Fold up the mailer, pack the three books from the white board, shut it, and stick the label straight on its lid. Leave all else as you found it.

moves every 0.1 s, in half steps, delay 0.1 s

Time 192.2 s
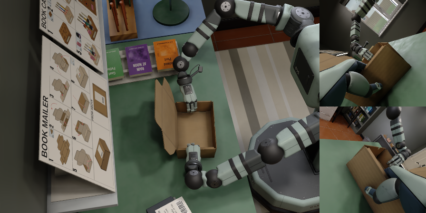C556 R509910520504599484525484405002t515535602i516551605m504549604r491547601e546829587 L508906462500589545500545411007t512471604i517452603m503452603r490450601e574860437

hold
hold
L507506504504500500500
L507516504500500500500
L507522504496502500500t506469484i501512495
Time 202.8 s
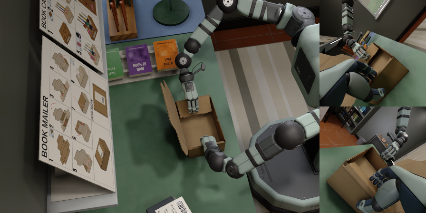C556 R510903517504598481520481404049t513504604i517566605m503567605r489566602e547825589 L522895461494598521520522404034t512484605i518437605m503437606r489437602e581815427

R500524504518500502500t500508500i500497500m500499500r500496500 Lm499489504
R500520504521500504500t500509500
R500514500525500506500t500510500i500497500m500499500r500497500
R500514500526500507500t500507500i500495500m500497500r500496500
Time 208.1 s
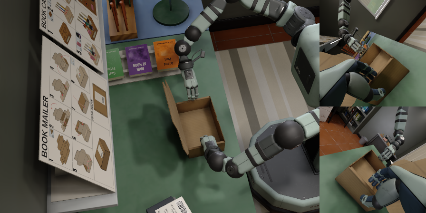C556 R510893527504599484521483404033t513516604i518562605m504562605r489562602e551817595 L522895461494598521520521404033t512484605i518438605m504438605r489437602e581815428

hold
R500504500
hold
R499510502 Lm498494504
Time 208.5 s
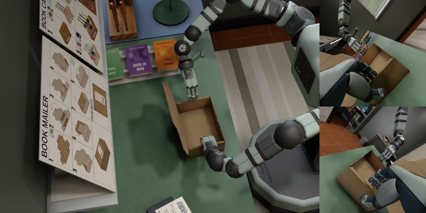C556 R510893527504599484521483404033t513516604i518562605m504562605r489562602e551817595 L522895461494598521520522404033t512484605i518438605m504438605r489437602e581815428

R499520502
R499528502
R497528501 Lm499493503
R497526501
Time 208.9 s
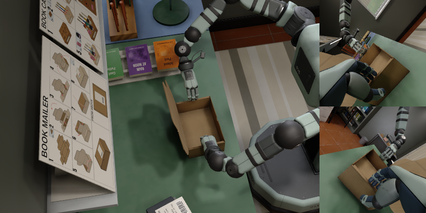C556 R510896527504599483521483404033t513516604i518562605m504562605r489562602e550819595 L522895461494598521520522404033t512484605i518438605m503438606r489437602e581815428

R497530501m499501501
R497534501i499501501
R497538501 Lm500494503
R497540501
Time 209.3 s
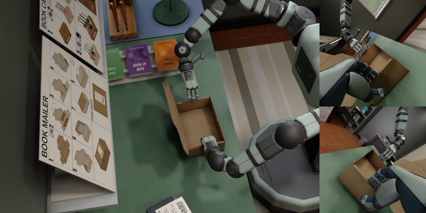C556 R510896527504598482521481404032t513516604i518561604m504561604r489562602e550820595 L523895461494598521520521404033t512484605i518438605m503437606r489437602e580816428

hold
Rm499503503 Lm501494503
Ri499503502m499504503
hold
R498524503t500496501i499509502m498509503r500505500 L502512501497498493500t500503500i500497500m501491502r500497500
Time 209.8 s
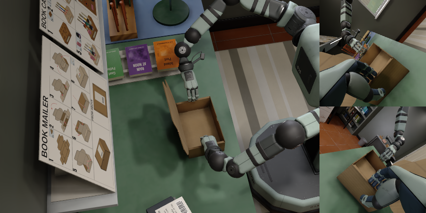C556 R510896527504598480522480404032t513516604i518561605m504561604r489562602e550821595 L522895461494598520520521404033t512484605i518438605m503437606r489437602e580816428

R499496502508504498500t500492500i499514501m498515502r500508500 L502488501499496490500t500507500i500493500m501486502r500493500
R501478498506510494500t500491500i499517500m498518501r500509500 L502470504501490487500t500510500i500491500m501486500r500491500
R508466495503520488500i500507499m499512500 L507464504505480484500i500493500m500497498
R514466499502528482500i501499499m501500499 L515474507506472483500m500503498
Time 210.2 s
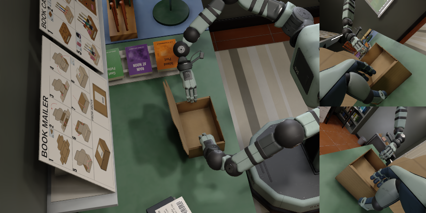C556 R510893527508598483513482403056t512508604i517576606m502578606r489571602e552817597 L522891461501598522530520407053t512492605i518430605m504424607r489429602e583811427

R516478501501530479500m502495499 L513484506507470481500
R512488500501528479500 L510492504508470479500
R507494497500528477500 L507494504510470480500
R508494498500530477500m500499500 L508494502510470480500
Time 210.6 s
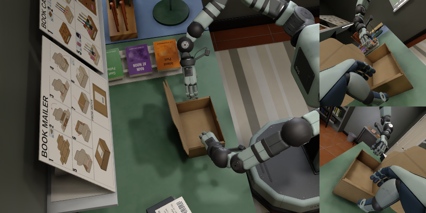C556 R513889526520596480489482402053t512507604i518572605m504573605r489572602e554817601 L525888463510595529553520417053t512494605i518428605m504428605r489428602e586808425

R510494499501530479500 L510494504507472481500e518490485
R512492500501530479500 L511492505507472481500
R512494500499530478500 L511492505509472482500
R510492499499530478500 L510494504510470480500
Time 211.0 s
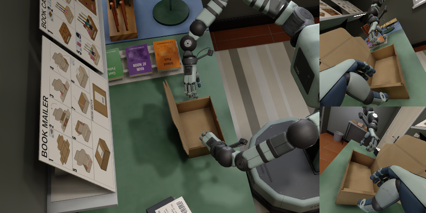C556 R515887526530592475464486408053t512507604i518572605m503572605r489572602e556817605 L527886464516591537572515432053t512494605i518428605m504428605r489428602e590805422

R510494499499528478500 L510496504508470479500
R510494499501528479500e508506517 L510494504507470481500
R510494499501530479500 L511492505509470482500
R512494500499530478500 L511494505510470480500
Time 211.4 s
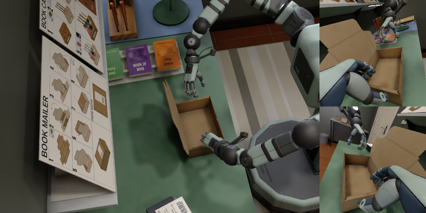C556 R517885525537588469446493416053t512507604i518572605m503572605r489572602e557818608 L528884465520587545585508448053t512494605i518428605m504428605r489428602e593803421

R513492498499530478500 L510494504508472479500
R512494500502528478500 L510494504507472481500
R512494500501528479500 L511494505509470482500
R512494500499530478500 L512494503510470480500
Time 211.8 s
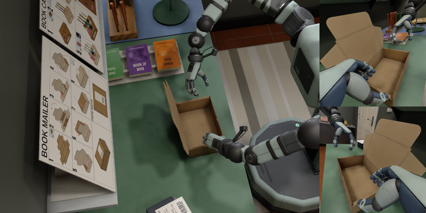C556 R519883525543580459427505432053t512507604i518572605m503572605r489572602e560819612 L530882466521580557596496471053t512494605i518428605m504428605r489428602e597800419

R513492498499530478500 L512494503508472479500
R512494500501530479500 L511492505507472481500
R512494500501530479500 L511494505509470482500
R513494498499528478500 L511494505509470482500
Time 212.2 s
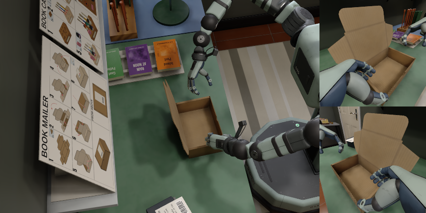C556 R522881525545573449415517450053t512507604i518572605m503572605r489572602e562818615 L533880467518573566598483492053t512494605i518428605m504428605r489428602e601797419

R513494498499528478500 L512494503508472479500
R512492500500530477500 L511492505508472479500
R512492500500530477500 L511494505508470479500
R513494498501528479500 L511494505509470482500
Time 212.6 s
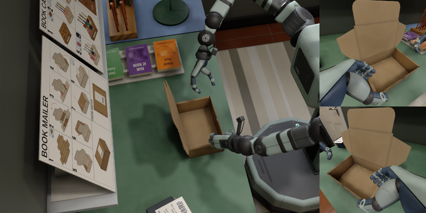C556 R524879524544566439410532469053t512507604i518572605m503572605r489572602e564817616 L535878468514566574594468511053t512494605i518428605m504428605r489428602e604794419

R513494498501528479500 L512494503509470482500
R513492498501530479500 L512494503507472481500
R514494499499530478500 L511494505507472481500
R514494499499528478500 L513494506508472479500
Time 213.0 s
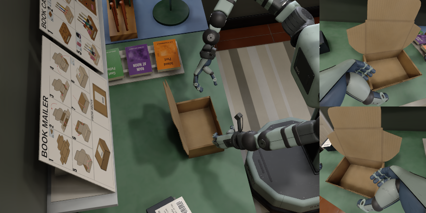C556 R526877523540559430412546489053t512507604i518572605m503572605r489572602e565816617 L536876469506560580584454529053t512494605i518428605m504428605r489428602e607791420

R513494498501528479500 L513494506510472480500
R514492497501530479500 L513494506510470480500
R515492498499530478500 L513492506507470481500
R514492499500528477500 L511492505507472481500
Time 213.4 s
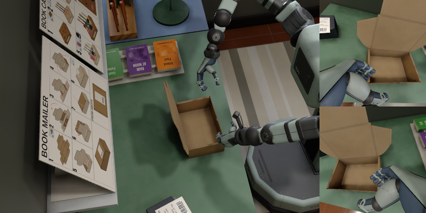C556 R528875523533554423419558506053t512507604i518572605m503572605r489572602e566814617 L538875470497555583570442541053t512494605i518428605m504428605r489428602e609789421

R514494499500528477500 L513494506508472479500
R514494497501530479500 L513494506510470480500
R514494497501530479500e498490492 L513494506509470482500
R515492498499528478500 L514494504507472481500
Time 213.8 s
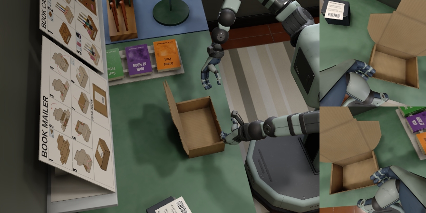C556 R531873522522549416434571524053t512507604i518572605m503572605r489572602e566811615 L540872471485551585548429551053t512494605i518428605m504428605r489428602e611785423

R514494499500528477500 L513492506508472479500
R514492499501530479500 L512492507508470479500
R515492498501530479500 L513492506507470481500
R514492497501528479500 L513494506509474482500
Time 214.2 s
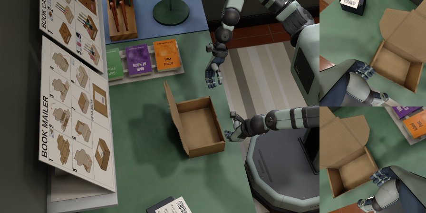C556 R533871522511547412453580537053t512507604i518572605m503572605r489572602e566808614 L542870472474549583525420555053t512494605i518428605m504428605r489428602e613783426

R511494497500522481500 L510494504507478485500
R508498498500516488500 L508498502505484489500
R506500499 L503500502
hold
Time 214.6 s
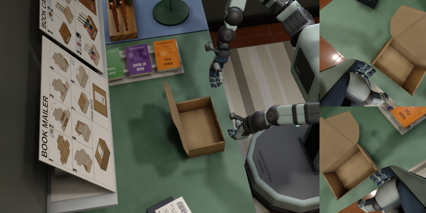C556 R534870522504546411466584542053t512507604i518572605m503572605r489572602e566807612 L544869473468548582512417554053t512494605i518428605m504428605r489428602e614782427

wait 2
Lt504498500i500497500
Lt526484499i501484497m499491501r500496500
Lt544464489i503468490m499472499r499487499
Lt542446474i504461481m500454488r498468493
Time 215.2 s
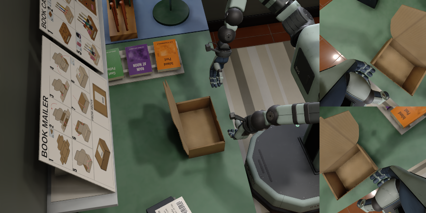C556 R534870521504546411465584542053t512507604i518572605m503572605r489572602e566807612 L543869473468548582512417554053t528486605i518419604m503422606r489426602e614782427

Lt517438462i504469480m500459484r497462486
Lt491449466m501476486r497469485
Lt483471481i501492492m500491493r498484489
Lt489489494i500497497m500494493r499492493
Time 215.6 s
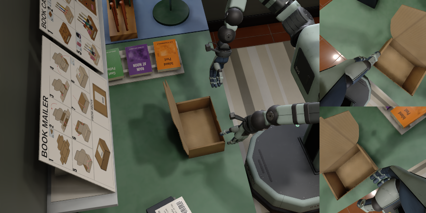C556 R534870521504546411465584542053t512507604i518572605m503572605r489572602e566807612 L543869473468548582512417554027t556419565i522382584m504377592r486385589e614782427

Lt494497499m500495494r500495494
Rt504502501i500503500 Li500499499r500496496
Rt524514500i501513498m500509501r500504501
Rt543535490i503533489m500524501r499515499
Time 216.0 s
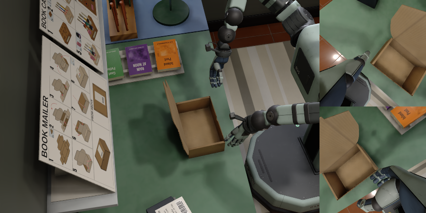C556 R534870521504546411465584542053t513507604i518573605m503572605r489572602e566807612 L543869473468548582512417554025t547413563i522380582m503372586r485379582e614782427

Rt542554474i504540481m500542492r498534492
Rt519562462i503532480m500541484r497538486
Rt494550466m500530481r498529485
Ri501507493m500515487r499513491
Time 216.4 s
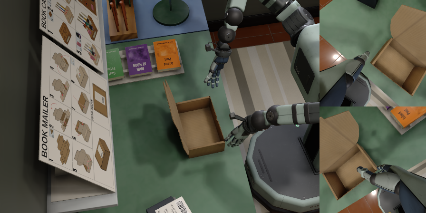C556 R534870521504546411465584542037t564567575i522616586m503617596r487609593e566807612 L543869473468548582512417554025t546413563i522380581m503371585r485378582e614782427

Rt491511493i501503496m500507493r499508493
Rt493504498m500503497r499505494
Rt496502500 B501497500
Rt497502500r500500499 B505489498
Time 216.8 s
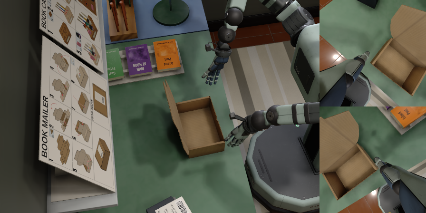C556 R534870521504546411465584542026t550585563i523620582m503628586r485621583e566807612 L543869473468548582512417554025t546413563i522380581m503371585r485378582e614782427

Rr500499500 B510476495
R496504507498500499500r500499500 B516464491
Rr500503496 B520454489
B522447488
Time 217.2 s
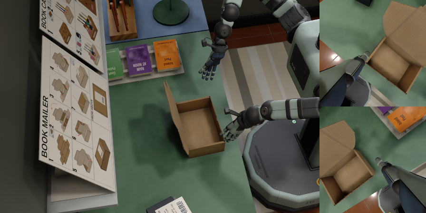C556 R527869533503546411466584543025t547587563i523620581m503628586r486617588e559807627 L535869484470548582513417554025t546413563i522380581m503371585r485378582e602782441

B523443487
B524443487
B524445487
L503502499 B521450489
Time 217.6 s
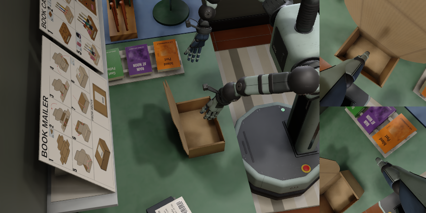C556 R513870560500546411468584544025t547587563i523620581m503628586r486619586e548807652 L519869511473548583515417553025t546413563i522380581m503371585r485378582e585782464

B517458491
B513469493
R508498495 B508482495
hold
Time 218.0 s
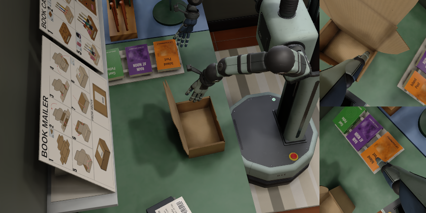C556 R503870579497545411469584544025t547587563i523620581m503628586r486619586e542807666 L509869530475549584517417553025t546413563i522380581m503371585r485378582e575782477

hold
hold
hold
hold
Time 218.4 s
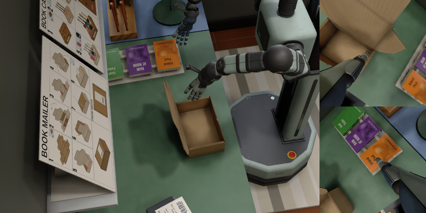C556 R504869578497546411469584545025t547587563i523620581m503628586r486619586e543807667 L509869529475548584517417553025t546413563i522380581m503371585r485378582e575781478

hold
hold
hold
hold
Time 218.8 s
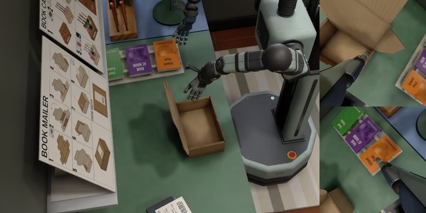C556 R503870579497546411469584544025t547587563i523620581m503628586r486619586e543807667 L508869530475548584517417553025t546413563i522380581m503371585r485378582e575782478

hold
R502504501 L502504501
R502514501e501508498 L502512501e503510502
R503524499e501520498 L503524499e503520502
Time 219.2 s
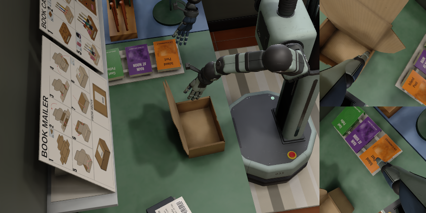C556 R503871579497546411469584544025t547587563i523620581m503628586r486619586e542808667 L508870530475548584517417553025t546413563i522380581m503371585r485378582e575782478

R503526499e501522498 L503528499e504524500
R501516498e501512498 L500516500e504514500
L502506501
hold
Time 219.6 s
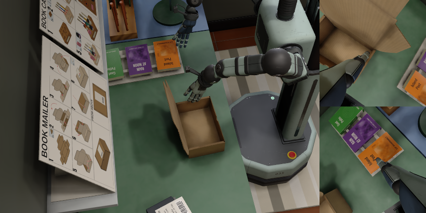C556 R503874579497546411469584544025t547587563i523620581m503628586r486619586e542811666 L508874530475548584517417553025t546413563i522380581m503371585r485378582e575786478

L503502499
R502502501
hold
R495504511 L494502517
R485506524501500503500 L484504542501500503500
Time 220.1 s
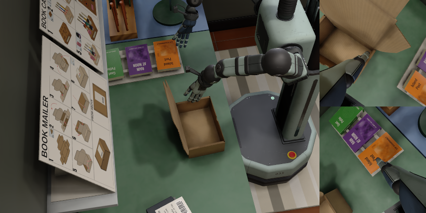C556 R503874579497546411469584544025t547587563i523620581m503628586r486619586e543812667 L508874530475548584517417553025t546413563i522380581m503371585r485378582e574786479

R474506538500500504500 L471506567500500504500
R468508548500500504500 L461506582500500504500
R466508552500500504500 L459508590500502507500
R466508552500502504500 L461508591
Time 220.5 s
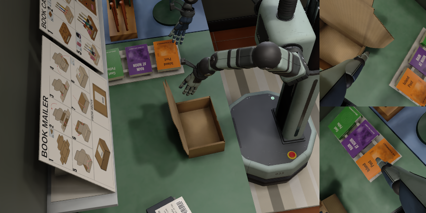C556 R497875587496546411467583544025t547587563i523620581m503628586r486619586e546815672 L501875544474548584519417553025t546413563i522380581m503371585r485378582e563786490

R467508550500502504500 L461506591501500506500
R467508550501500506500 L462506589500500507500
R467508550501500506500 L460506588500500507500
R467508550500502504500 L461506586501500506500
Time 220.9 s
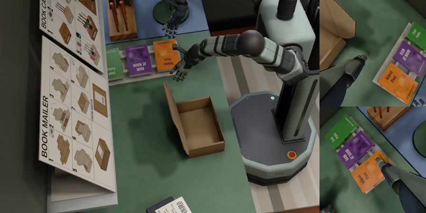C556 R490876597494545411465582544025t547587563i523620581m503628586r486619586e548818675 L494876562473546584523418553025t546413563i522380581m503371585r485378582e556788502

R471508543500502504500 L465506577501500506500
R476506535500500504500 L471506562
R485504521 L483504539500500504500
L495502516
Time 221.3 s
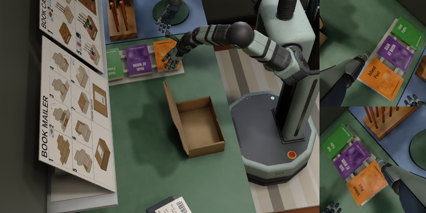C556 R483878607492545411462581544025t547587563i523620581m503628586r486619586e551821678 L485877580472545585526419552025t546413563i522380581m503371585r485378582e549794517

hold
hold
hold
hold
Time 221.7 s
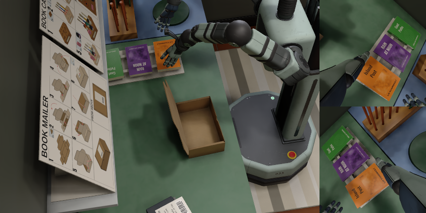C556 R483878608492545411462581544025t547587563i523620581m503628586r486619586e551821678 L485877581471545584527419552025t546413563i522380581m503371585r485378582e549794517

hold
L500502496
hold
hold
hold
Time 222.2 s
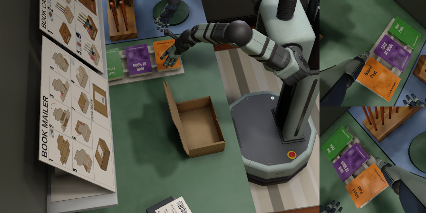C556 R483878608492545411462581544025t547587563i523620581m503628586r486619586e551821678 L485877581471545584527419552025t546413563i522380581m503371585r485378582e549794517

R502520497 L502520501
R501542494 L501542503
R498558492 L500558504
R499562490 L497562505
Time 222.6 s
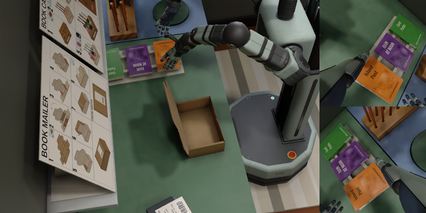C556 R483883607492545411462581544025t547587563i523620581m503628586r486619586e550822678 L484883581471545584527419552025t546413563i522380581m503371585r485378582e547796518

R501554491502500501500 L500554504
R504540490 L501540506
R505520484 L502520513
R506508478 L500508519
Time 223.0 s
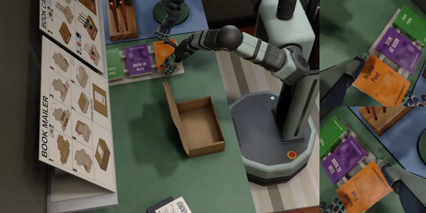C556 R483894605493545411462581544025t547587563i523620581m503628586r486619586e546825677 L484893583471545584527419552025t546413563i522380581m503371585r485378582e542803520

R506502475 L500502523
R507500474r499502497 L500502523i500501501r500500499
R504500479i500499501r500498502 L500500519503500499500i500501501m500500501
Ri500499501r499499500e495504497 Li500503504m500501502r500502503
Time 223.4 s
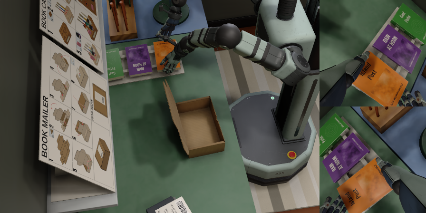C556 R483894602492547412462580546026t547587563i523622579m503630584r486623580e544824675 L483893586470547583526420554028t546413563i523376577m504369582r485375578e541804524

R503500488m501499502r499497503 Li499504506r500504505
Ri500499502r499497503 Li499505507m500505506r500505506
R503498488m501498502r499496503 L503498511i499506507m500506507r499506507
R504482486m501499501r499496503 L503482514i499506508m500506507r499505506
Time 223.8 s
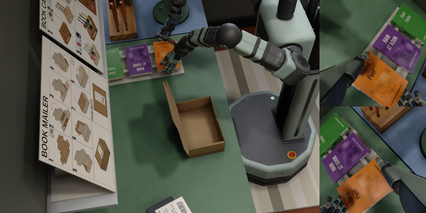C556 R483894601492547412462580547027t547587563i523622579m504631584r486623580e544825674 L483893586470547583526420554028t546413563i523376577m504368582r486375578e542805524

R504462482i500497504r499496503 L504464517i499506508m500506507
R509444477m501497503r499496503 L508446510r499505506
R515438467493496500500i500495506r499495503 L514438499i499507508m500507508
R527446444492496498500m501496504r499496502 L528446477508502498500i499507508r500506507
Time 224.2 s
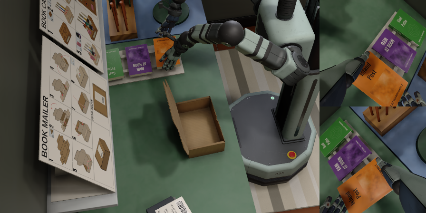C556 R484885600492548412462580547027t547587563i522623578m503631583r485624579e545821674 L484884585470548583526421555027t546413563i523377579m503369583r485376579e546798522

R538458423493496496500r499497501 L539458456508504495500i499507508r500507507
R547466409494496494500i500493508m501496505 L546466441508504495500m501507508r500507508e537460436
R550470404494496494500i500492509m501496505r500497504 L546470437508504495500i500508508m501507508e539464433
R551474405494496494500r500496505 L548472438509504496500e541470429
